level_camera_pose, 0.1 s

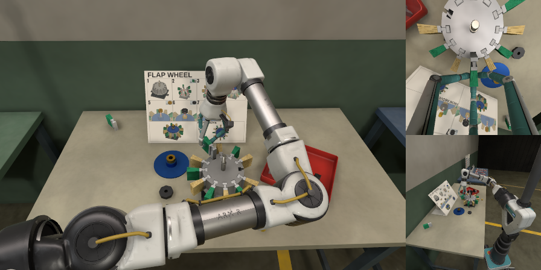R 17 613 603, -12 99 10, -99 -12 -4, 18, tips 0 -14 199, 13 8 200, -14 8 200. Base. Camera 752, 1 69 72, 100 -1 0
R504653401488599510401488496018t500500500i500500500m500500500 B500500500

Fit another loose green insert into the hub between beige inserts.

R504654401488599510401488496003t500510497i486490494m511494496
